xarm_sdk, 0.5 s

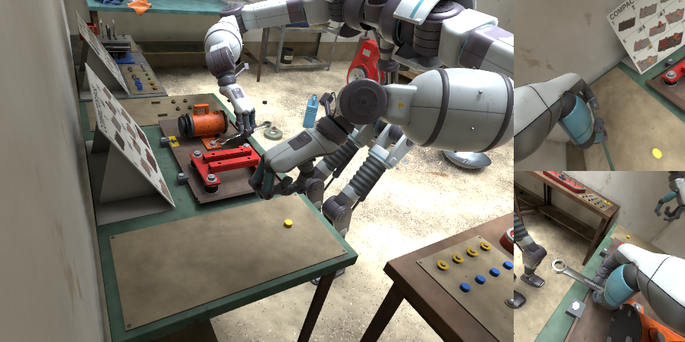R 495 -79 48, -13 -1 -99, -8 100 0, 14, tips 20 40 153, 34 74 154, 10 75 154. L 651 417 173, 0 0 -100, -100 9 0, 10, tips 24 -37 133, 26 -80 135, 9 -54 93. Base. Camera 979 856 608, -42 -70 -57, -89 44 12
right.set_servo_cartesian([494.9, -78.8, 47.7, 179.9, -7.2, -175.4])
right.set_gripper_position(101)
right.move_thumb(20.4, 40.4, 152.6)
right.move_index(33.7, 74.4, 153.9)
right.move_middle(9.5, 75.4, 154.1)
left.set_servo_cartesian([650.9, 417.2, 172.5, -179.8, -0.2, -95.0])
left.set_gripper_position(72)
left.move_thumb(24.4, -36.5, 133.3)
left.move_index(26.3, -79.8, 135.2)
left.move_middle(8.6, -54.2, 92.8)
base.move(0.0, 0.0, 0.0)

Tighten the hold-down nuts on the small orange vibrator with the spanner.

right.set_servo_cartesian([503.5, -75.2, 45.9, 180.3, -7.5, -175.2])
right.set_gripper_position(4)
right.move_thumb(22.7, 61.3, 145.6)
right.move_index(32.1, 64.1, 150.4)
right.move_middle(7.9, 65.3, 150.0)
left.set_servo_cartesian([650.7, 417.0, 172.4, -179.8, -0.2, -95.0])
left.set_gripper_position(73)
left.move_thumb(24.6, -36.4, 133.3)
left.move_index(26.1, -80.0, 135.1)
left.move_middle(8.6, -54.2, 92.1)
base.move(0.0, 0.1, 0.0)
